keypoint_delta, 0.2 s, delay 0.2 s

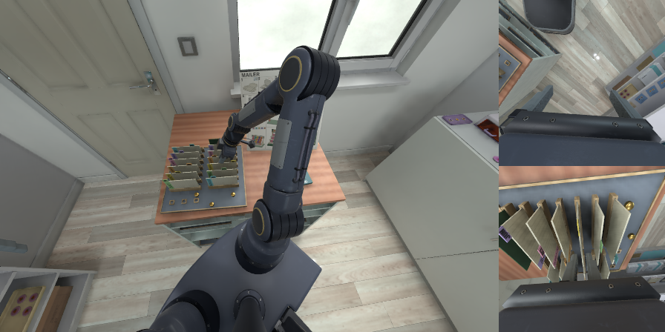R -127 616 456, -42 91 -4, 9 0 -100, 16. L -607 455 17, 0 100 0, -69 0 -72, 110. Base. Head -46 56. Camera 755, 0 83 56, 100 0 0

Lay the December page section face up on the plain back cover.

R500511500 L500500500 B500500500 E500500
